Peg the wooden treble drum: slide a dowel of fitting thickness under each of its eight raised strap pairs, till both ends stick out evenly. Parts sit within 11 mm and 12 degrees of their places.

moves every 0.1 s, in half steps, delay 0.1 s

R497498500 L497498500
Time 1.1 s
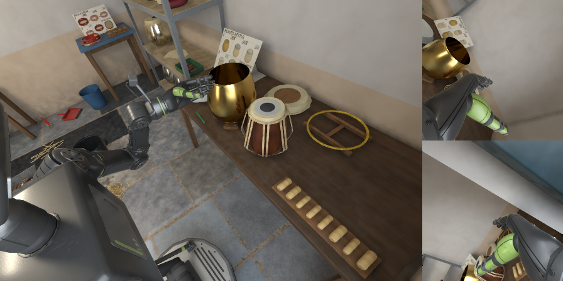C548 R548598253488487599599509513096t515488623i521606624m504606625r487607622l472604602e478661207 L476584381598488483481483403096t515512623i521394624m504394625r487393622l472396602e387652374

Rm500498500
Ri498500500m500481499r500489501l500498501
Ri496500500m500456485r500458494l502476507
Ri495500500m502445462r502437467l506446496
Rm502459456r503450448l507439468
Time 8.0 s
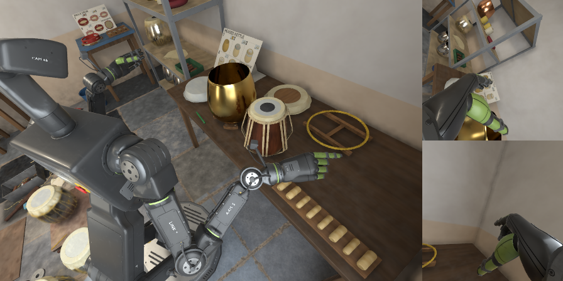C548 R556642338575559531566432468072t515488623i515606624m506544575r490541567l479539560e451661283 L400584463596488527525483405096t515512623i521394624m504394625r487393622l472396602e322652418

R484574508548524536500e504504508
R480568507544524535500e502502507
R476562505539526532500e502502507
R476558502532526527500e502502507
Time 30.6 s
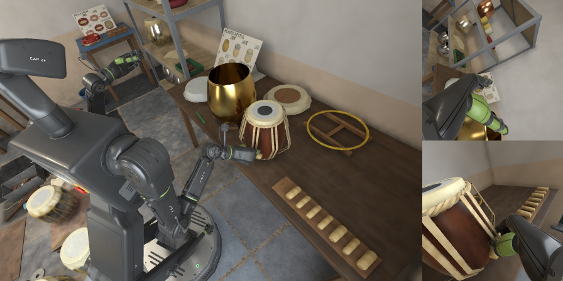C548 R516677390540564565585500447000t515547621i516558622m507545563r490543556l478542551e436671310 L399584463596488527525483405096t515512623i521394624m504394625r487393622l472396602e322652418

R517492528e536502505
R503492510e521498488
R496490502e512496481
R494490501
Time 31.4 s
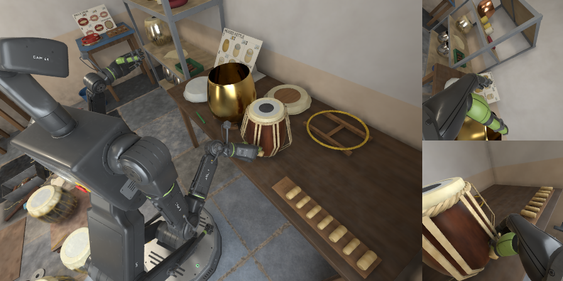C548 R517677392540564565585500448000t515547621i516558622m507545563r490543556l478542551e441671309 L400584464596488527525483405096t515512623i521394624m504394625r487393622l472396602e322652418

R497490500504496498500t503521489i503480492e508498489
R498490499504494498500t501507497i501493498e520496480
R501486498502492497500t497499500i498500500e529494474
R500482500502490497500t495499499i494504500e530492473
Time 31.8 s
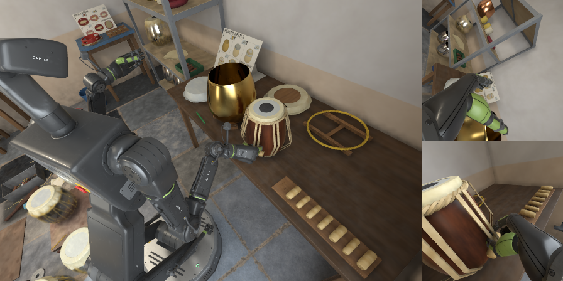C548 R517677391538564567587500450000t517543622i519558622m507545563r490543556l478542551e444670306 L400584463596488527525483405096t515512623i521394624m504394625r487393622l472396602e322652418

R499488492501490498500t498497499i498506501e522490471
R498492489500490500500t499483501i498514503m500499505r500498504l500498504e515492474
R500498490500492500500t499479501i497517503m500499506l500499503e510494480
R500498490t500480501i499511502m500500506r500498507l501498506e508494483
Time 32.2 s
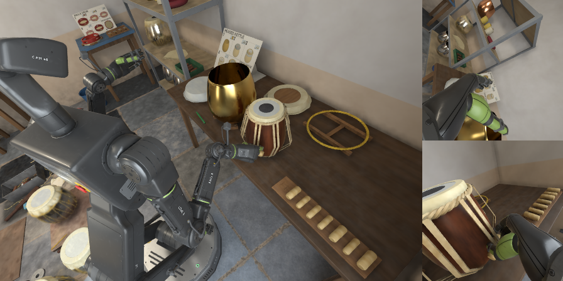C548 R516676390534564569590500456015t515529623i515572625m507544567r490542559l478540554e448669301 L399584464596488527525483405096t515512623i521394624m504394625r487393622l472396602e322652418

R497496488500498500500t500493501i500500501m500500506r500499504l500500503e501496486
R492496484t500500501i500495500m500500505r500500504l500500503
R486494475r500500502l500500502
R483490462498504499500m499500502r500500502
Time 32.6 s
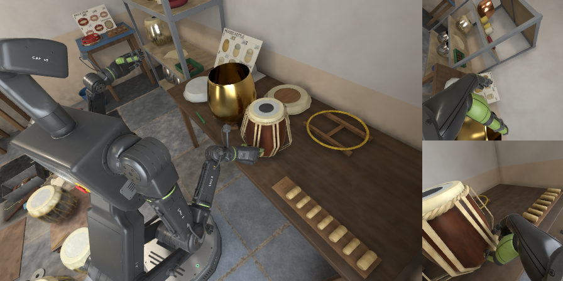C548 R515675387533564570590500457021t515522624i515572625m507544573r490541564l478540558e447668297 L400584464596488527525483405096t515512623i521394624m504394625r487393622l472396602e322652418

R489494444498508499500r500500502
R500498430498514499500m500500501l501500501e479482452
R518502416496520499500r500499501e491476448
R532506407494526498500l500499501e495478454
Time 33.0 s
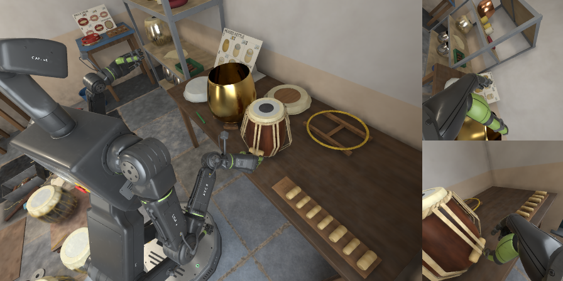C548 R515674372540565565586498448021t515522624i515572625m506544574r490541566l479540559e442664287 L399584464596488527525483405096t515512623i521394624m504394625r487393622l472396602e322652418

R538510403492534497500e492482464
R538512403492538497500e486490479
R538510406494538495500e484492485
R534512408492534497500l501500500e493490482
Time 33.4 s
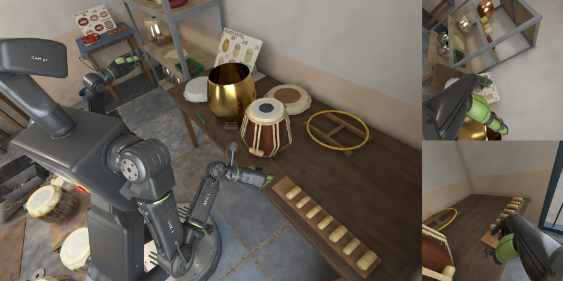C548 R524677351557566549570494428021t515522624i515572625m507544574r490540566l478539560e440661281 L399584463596488527525483405096t515512623i521394624m504394625r487393622l472396602e322652418

R531514418494528498500e504486478
R530520433495522496500e509488482
R528530456497516498500e506496495
R524536475498512499500e505504506
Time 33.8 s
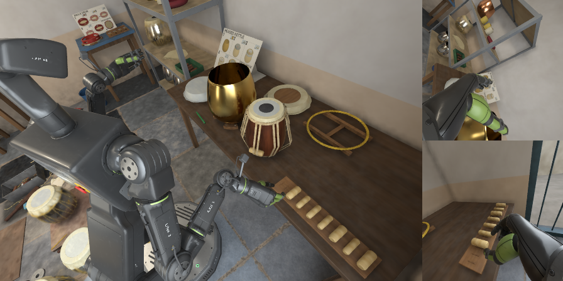C548 R531682336565567537557490418021t515522624i515572625m507544574r490540566l479539560e441659277 L399584463596488527525483405096t515512623i521394624m504394625r487393622l472396602e322652418

R516532492498508499500
R512524501
R505512504
R502504501
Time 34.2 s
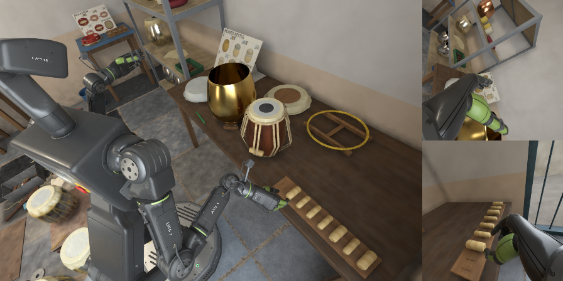C548 R534687335567566534554489416021t515522624i515572625m507544574r490540566l479539560e441660279 L399584464596488527525483405096t515512623i521394624m504394625r487393622l472396602e322652418

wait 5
R500500500
hold
hold
R500498500
hold
R502500501t500501500
R511508506502500501500t501505499i501495499m500500499r500501499l500500499
R522518511t500501500i501500500m499500500r500501500l500501500
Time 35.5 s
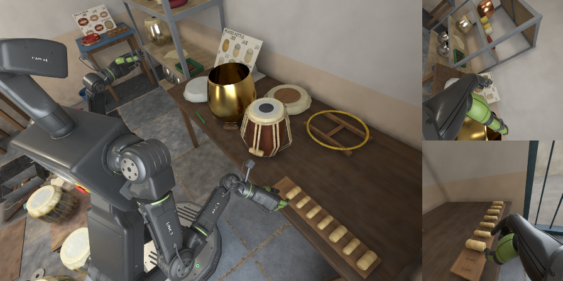C548 R534688335566566534554490416020t515523624i515572625m507544574r490540566l479539560e442661280 L399584463596488527525483405096t515512623i521394624m504394625r487393622l472396602e322652418

R528528513503502502500t500504500i500496500
R525534514505502504500t500498501i500501501m500500501r500500501l500500501
R520534513t500498500i499501500e518506516
R517530510
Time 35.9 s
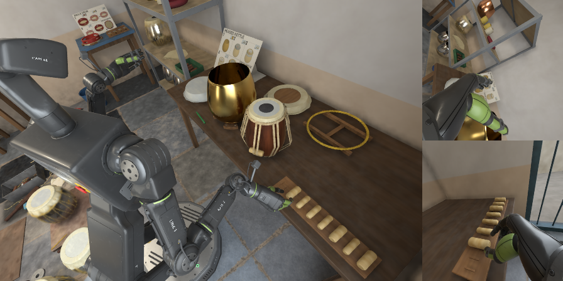C548 R540694338565567536553493416017t515525625i516570625m506544574r490541566l479539560e446663285 L400584463596488527525483405096t515512623i521394624m504394625r487393622l472396602e322652418

R514522508t500499500
R508516506
R505508504
hold
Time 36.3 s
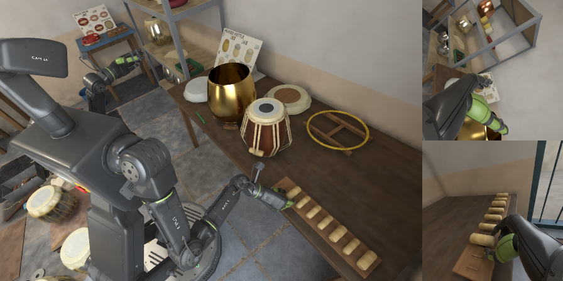C548 R543699340565567536553493415019t515523625i515571625m506544575r490540566l479539560e447664287 L400584463596488527525483405096t515512623i521394624m504394625r487393622l472396602e322652418

hold
hold
Rt500506500i500496500
hold
Rt500506500i500496500
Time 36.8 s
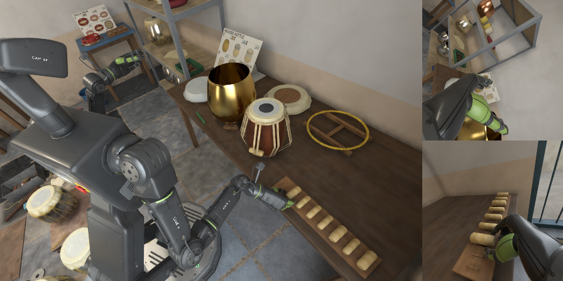C548 R543699340565567536553493416014t515527625i515568625m506544575r490540566l479539560e447664287 L400584463596488527525483405096t515512623i521394624m504394625r487393622l472396602e322652418

Rt500505500i500496500
Rt500503499
Rt501511497i502489497m500500497r500500498l500500498
Rt502518494i503481494r500500497l501500497
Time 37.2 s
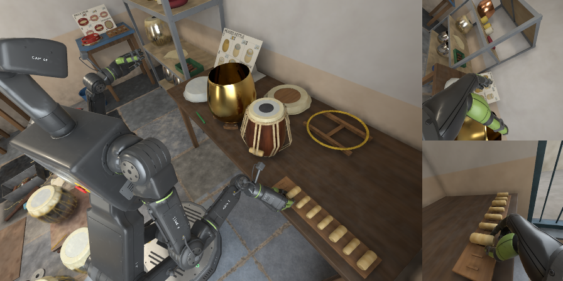C548 R543699340565567536553493416011t515529624i515567626m506544574r490540566l479539560e447664287 L400584463596488527525483405096t515512623i521394624m504394625r487393622l472396602e322652418

Rt502520493i503480493m500500497
R500486500500498503500t502521493i503480493m500500497r500500497l501501497
R502466501505498506500m500500497r500500497
R507458508512496514500m500500497r500500497l500500498
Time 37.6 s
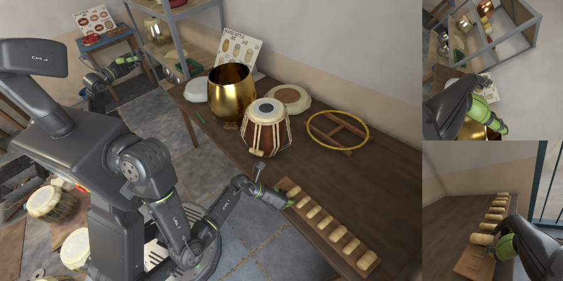C548 R543696340564568537554496416010t515530624i516566625m507544570r490540562l479540556e448663286 L400584464596488527525483405096t515512623i521394624m504394625r487393622l472396602e322652418

R512464517519492522500m500500497r500500497l500500498e535486484
R518478526526486529500
R519494532531484536500m500500497r500501497l500501498
R515504536536484539500
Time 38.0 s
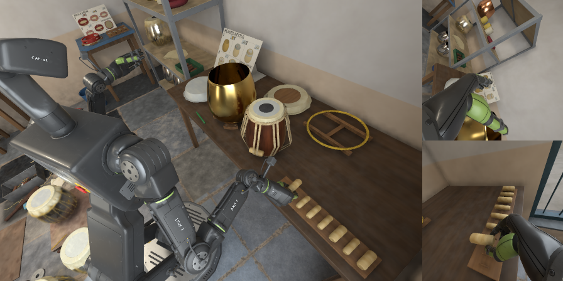C548 R545692346545571554559522423010t515530624i516566625m507544566r490540559l479540553e456660283 L400584463596488527525483405096t515512623i521394624m504394625r487393622l472396602e322652418

R510506537534484541500m500500497l500501498e546482495
R504504535534484541500m500501498r499501498e546478492
R499500534536482542500
R498498533536482542500
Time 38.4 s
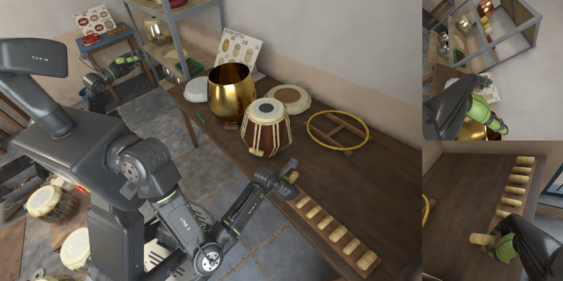C548 R546693355517563576556557440010t515530624i516566625m507545563r490542556l478541552e465656282 L400584463596488527525483405096t515512623i521394624m504394625r487393622l472396602e322652418

R498492533534484541500
R498486533534484541500m500500499r500502499l500501499
R499480532536484539500
R500478533534484538500
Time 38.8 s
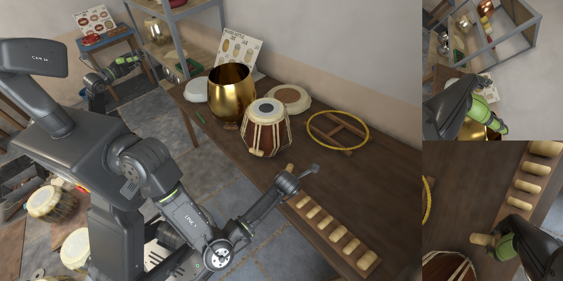C548 R545690362490542590541584465010t515530624i516566625m507545563r490543556l478542551e474654286 L400584463596488527525483405096t515512623i521394624m504394625r487393622l472396602e322652418

R503476532530486533500
R504476535526488529500
R501482536521490526500
R499486534516492519500
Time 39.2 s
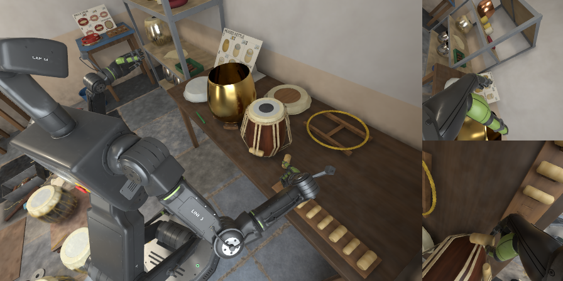C548 R545685369475520595523596486010t515530624i516566625m507545562r490543555l478542551e481653294 L400584463596488527525483405096t515512623i521394624m504394625r487393622l472396602e322652418

R498490533512494511500
R496494525506496505500
hold
hold
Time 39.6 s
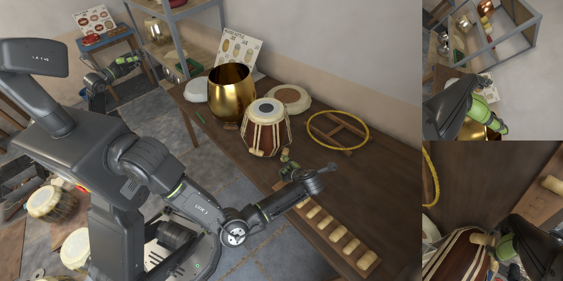C548 R545684375471513595517598492010t515530624i516566625m507545562r490543555l478542551e484653298 L400584464596488527525483405096t515512623i521394624m504394625r487393622l472396602e322652418

hold
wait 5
R496496499
hold
hold
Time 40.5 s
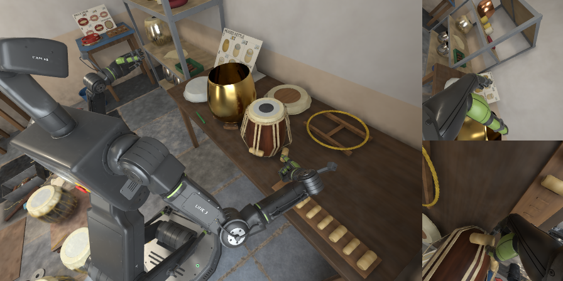C548 R545684374471513595518598492010t515530624i516566625m507545562r490543555l478542551e484653298 L400584464596488527525483405096t515512623i521394624m504394625r487393622l472396602e322652418

hold
R500496513496498502500
R502492527490496503500
R504492531
R502496527
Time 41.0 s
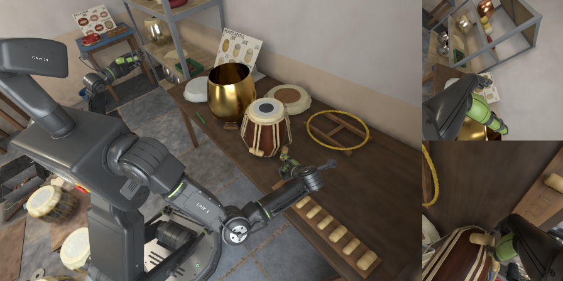C548 R545683378469516594516598488010t515530624i516566625m507545562r490543555l478542551e487652301 L400584463596488527525483405096t515512623i521394624m504394625r487393622l472396602e322652418

R502500524498504499500t503521493
R504498521
R506498522501506498500
R510498523501510498500
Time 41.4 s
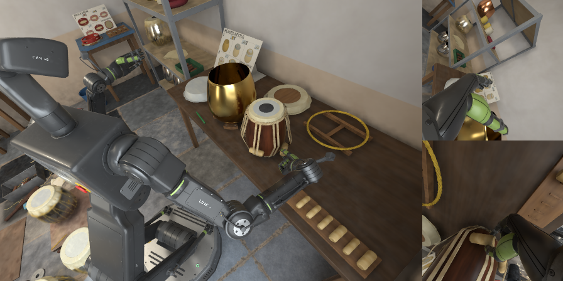C548 R547683383471517594516598487010t516530624i516566625m507545562r490543555l478542551e488652304 L400584464596488527525483405096t515512623i521394624m504394625r487393622l472396602e322652418

R510498527500512500500
R510498530500510500500
R511500528500508500500
R514498525500506500500
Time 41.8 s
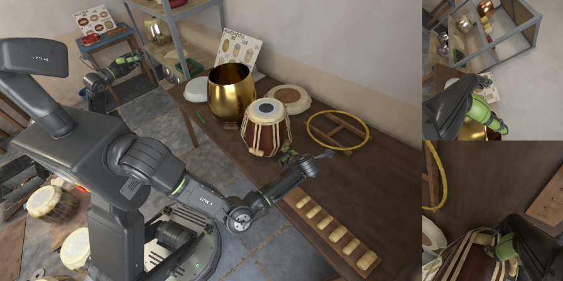C548 R550684389478517596515598486010t516530624i516566625m507545562r490543555l478542551e489653309 L400584464596488527525483405096t515512623i521394624m504394625r487393622l472396602e322652418

R510498520
R508498513
hold
hold
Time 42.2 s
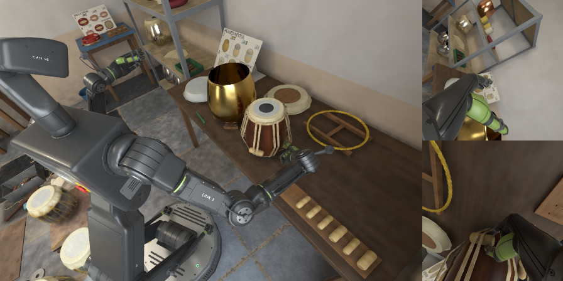C548 R552684393480517597515598486010t516530624i516566625m507545562r490543555l478542551e490652312 L400584464596488527525483405096t515512623i521394624m504394625r487393622l472396602e322652418

R498498499
hold
hold
Rt502516495i502485495
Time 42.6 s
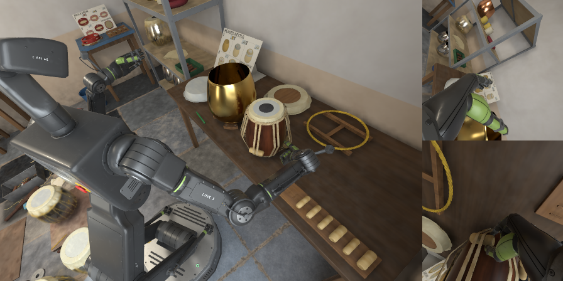C548 R552684393480517597515598486010t516530624i516566625m507545562r490543555l478542551e490652312 L400584464596488527525483405096t515512623i521394624m504394625r487393622l472396602e322652418

Rt501505499i501495499
Rt500499500i500501500
R499496492t500499500i500501500
R500496483i500501500
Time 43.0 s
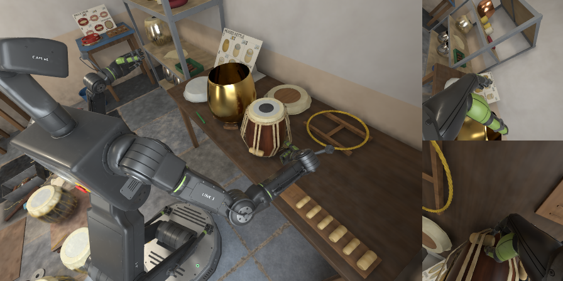C548 R552684393480517597515598486013t516528625i516568625m507545562r490543555l478542551e490652312 L400584464596488527525483405096t515512623i521394624m504394625r487393622l472396602e322652418

R501496468498502496500
R499498454493502492500
R495498436485504486500t500498500i500499500m500499503r500499502l500499501
R488500423479506482500m500499507r500496504l501497503
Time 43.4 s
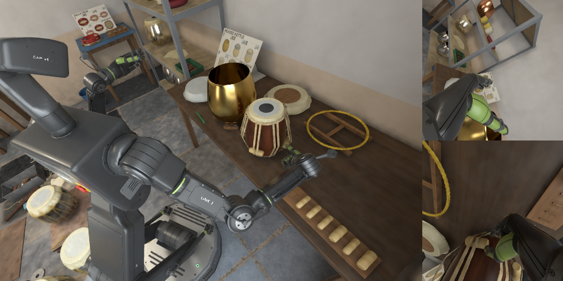C548 R553685383483524596520596480013t516528624i516568625m507544563r490543556l478542551e488652304 L400584464596488527525483405096t515512623i521394624m504394625r487393622l472396602e322652418

R481502416472508474500i499500500m500498507r500499505l501497504
R476502415464508468500m500500506r500499503l501499506
R476500419462510464500m500500505r500500506l500500505
R479498424462510464500m500501503
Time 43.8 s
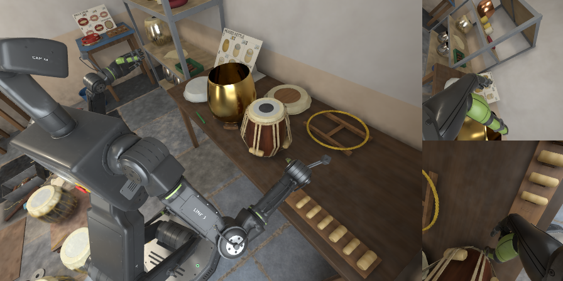C548 R549686365497549587538581456014t516526624i515568625m507543571r490541562l479539557e480651287 L400584463596488527525483405096t515512623i521394624m504394625r487393622l472396602e322652418

R483496430462510464500m500500502r500500504l500500502e470484443
R489490434461510466500m499500502r500500502e475484454
R488486433459510464500l501500501e474488461
R485482434460510463500e469490464
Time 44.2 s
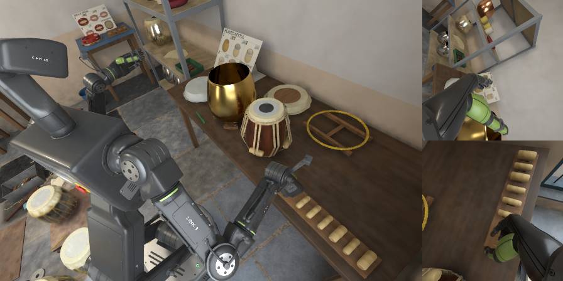C548 R547686350519569569552553433014t516526624i515568625m506543574r490540566l478539559e473648276 L400584463596488527525483405096t515512623i521394624m504394625r487393622l472396602e322652418

R478478429462510464500e465488464
R475474426462510467500e463486462
R473478430466508469500e462488467
R474486438469508472500e463490472
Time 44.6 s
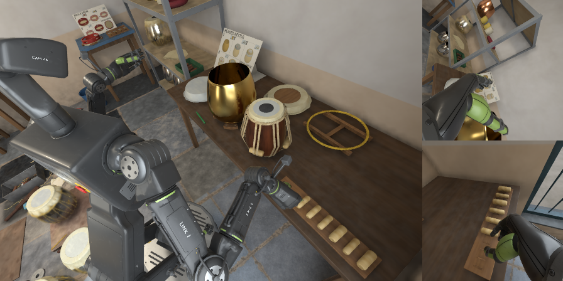C548 R543682333542578547556519419014t516526624i515568625m506543574r490540566l479539559e465645268 L400584463596488527525483405096t515512623i521394624m504394625r487393622l472396602e322652418

R483504452475508476500e472496484
R493520470480506483500
R499528484486504489500
R504524498492502494500
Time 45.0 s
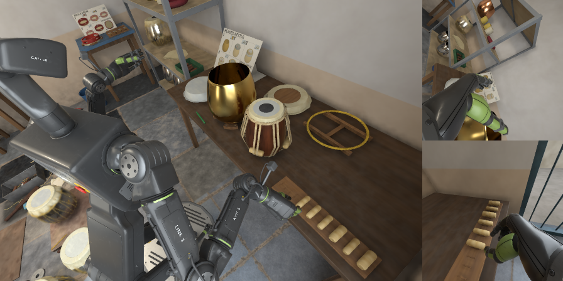C548 R541685325554577533553499415014t516526624i515568625m506543574r490540566l479539559e461645267 L400584463596488527525483405096t515512623i521394624m504394625r487393622l472396602e322652418

R503516502
R500504503498500499500
hold
hold
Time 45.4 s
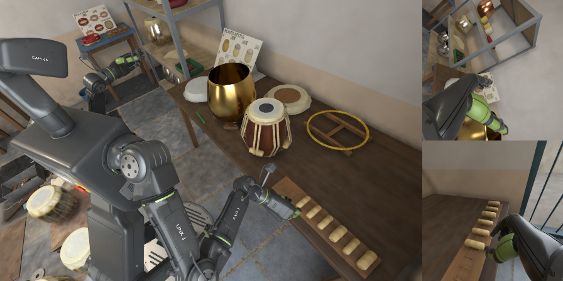C548 R542687326555577531553497415014t516526624i515568625m506543574r490540566l479539559e461646268 L400584463596488527525483405096t515512623i521394624m504394625r487393622l472396602e322652418

hold
hold
hold
R500498500
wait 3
R510510507
R519522512501498498500
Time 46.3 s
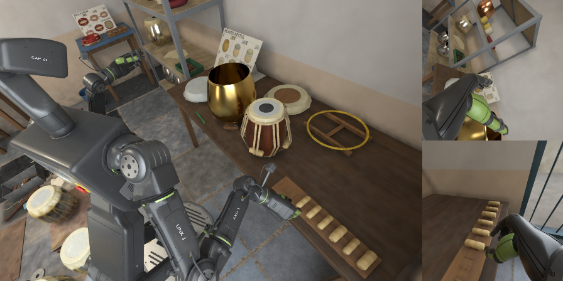C548 R543688326555577531553497415014t516526624i515568625m506543574r490540566l479539559e462647268 L400584463596488527525483405096t515512623i521394624m504394625r487393622l472396602e322652418

R524532515e515510516
R522538514501498498500e514510518
R518538513500498500500e511512518
R513532510
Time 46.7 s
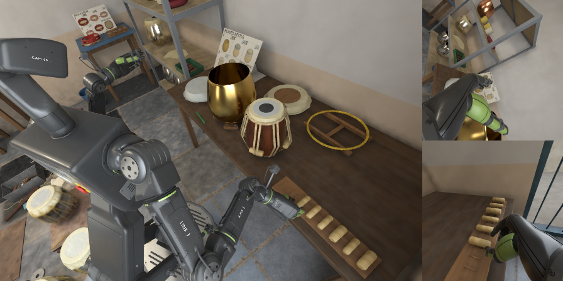C548 R548696329556576533554497416014t516526624i515568625m506543574r490540566l479539559e464649272 L400584463596488527525483405096t515512623i521394624m504394625r487393622l472396602e322652418

R510524507
R506518505
R502508504
hold
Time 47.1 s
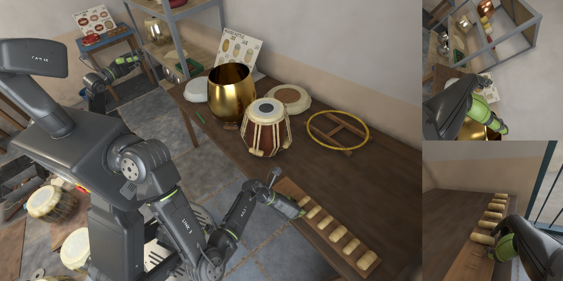C548 R550700330555576533554497416014t516526624i515568625m506543574r490540566l479539559e465651275 L400584463596488527525483405096t515512623i521394624m504394625r487393622l472396602e322652418

Rt499499500
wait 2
Rt499504500i500496500
hold
Rt499505500i500496500
Rt500504500
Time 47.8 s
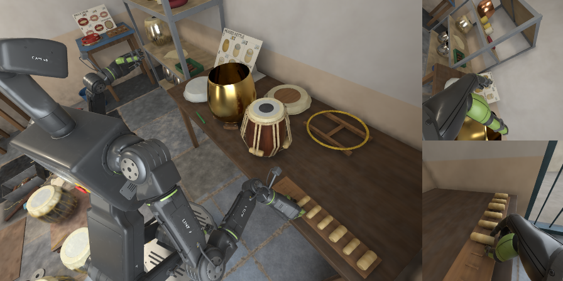C548 R549700330555577533554497416010t516529624i515566625m506543574r490540566l479539559e465651275 L400584463596488527525483405096t515512623i521394624m504394625r487393622l472396602e322652418

Rt500504500i500501500
Rt500505500i500501500
Rt500506498i501492498m500500499r500500499
Rt500513496i502482495m500500497r500500497l500500497
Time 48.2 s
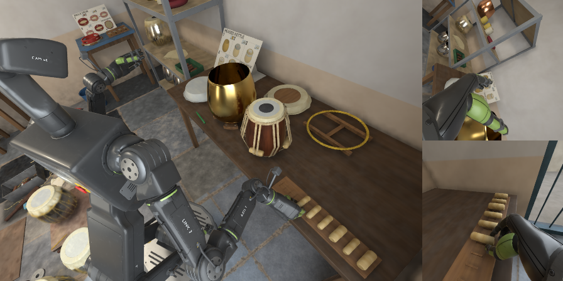C548 R549700330555577533554497416007t516533625i515566626m506543574r490540566l479539559e465651275 L400584463596488527525483405096t515512623i521394624m504394625r487393622l472396602e322652418

Rt501519493i503477492
Rt501513495i502485495m500500497r500500497
R499488502502500501500t500508498i501492498m500500497r500500497l501501498
R496470502506500502500m500500497l501501498
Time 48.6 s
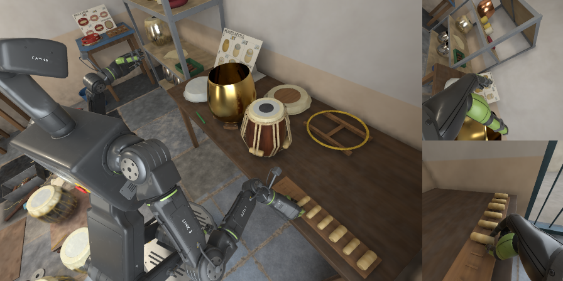C548 R549700330555577533554497416006t516532624i515563625m506543571r490540563l479539557e465651275 L400584463596488527525483405096t515512623i521394624m504394625r487393622l472396602e322652418

R487454510514502505500t500509498m500500497r500500497l501501498e501488486
R475448524522504511500t501509497m500500497l500500498
R462456537532504517500m500500497r500501497l500500498
R452472547540506520500t501510497i502490497m500500497l500500498e476512502
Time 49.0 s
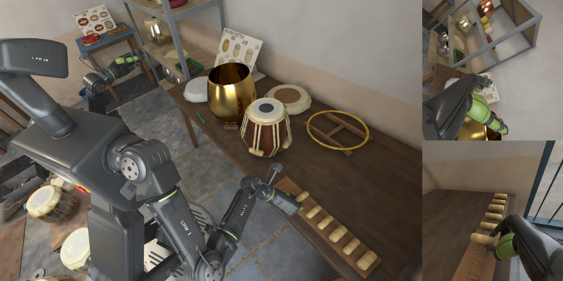C548 R546691334551575541552511415006t515532624i515563625m506543567r490540559l479540554e463650273 L400584463596488527525483405096t515512623i521394624m504394625r487393622l472396602e322652418

R447480550546506522500t501512496i502488496m500500497r500501498l500501498e471516506
R450484550548506523500t501510497i502490497m500501498r500501498e468518509
R453488550548506523500t501509498i501492498m500501498l500501499e467518510
R456486549548508523500m500501499r499501499
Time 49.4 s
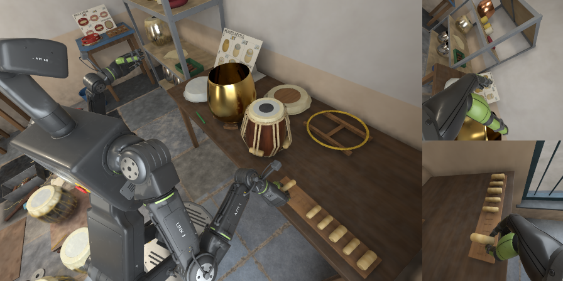C548 R535687345542565563544547423006t515532624i516563625m506544564r490542557l478541552e457654274 L400584463596488527525483405096t515512623i521394624m504394625r487393622l472396602e322652418

R458484549546506525500r499501499
R458480549546506525500
R456476549548506523500e466516512
R452470551548506523500e465514514
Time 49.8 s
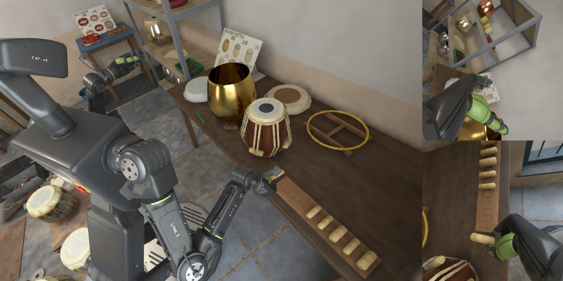C548 R525683356535547581529577443007t515532624i515563625m506545563r490543556l478542551e449658278 L400584463596488527525483405096t515512623i521394624m504394625r487393622l472396602e322652418

R453468552543506522500t501509497i501490497e466516519
R459470552538506519500t501508497i501491497e470516523
R468474549534504515500e479516524
R481478546528502513500i501492498
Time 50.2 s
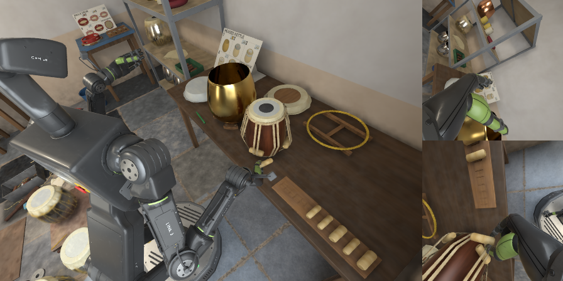C548 R516676368534525591514594469007t515532624i515563625m506545563r490543556l478542551e443662282 L399584463596488527525483405096t515512623i521394624m504394625r487393622l472396602e322652418

R494484541520502510500t501509498
R506492532512502507500
R507496520508500503500
R504496508
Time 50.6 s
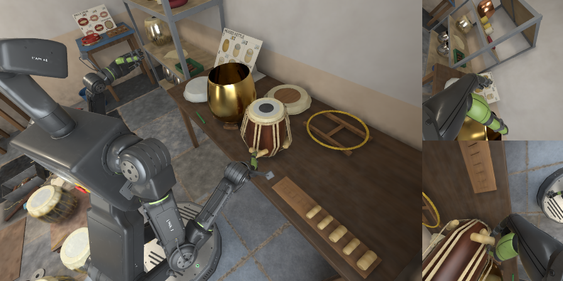C548 R515672376534515593507598482007t515532624i515563625m506545563r490543556l478542551e444664288 L399584464596488527525483405096t515512623i521394624m504394625r487393622l472396602e322652418

hold
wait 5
R500500500
hold
R498500499
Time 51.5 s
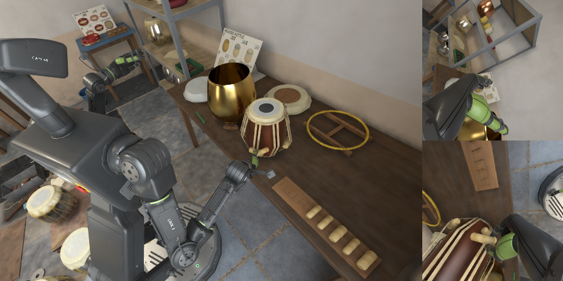C548 R516672376533514593507598482007t515532624i515563625m506545563r490543556l478542551e444664288 L399584464596488527525483405096t515512623i521394624m504394625r487393622l472396602e322652418

hold
hold
R502502507
R506504515498502499500
